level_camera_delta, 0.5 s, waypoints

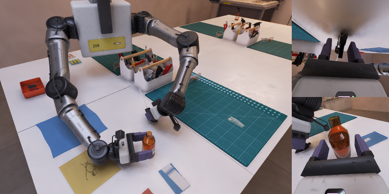R 10 534 425, 98 0 21, 21 0 -98, 74. L 42 554 621, -40 77 50, -78 0 -63, 46. Base. Camera 593, 1 59 81, 100 -2 0

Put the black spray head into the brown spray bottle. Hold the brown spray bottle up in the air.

R515500503500500500455 L499513500500500500455
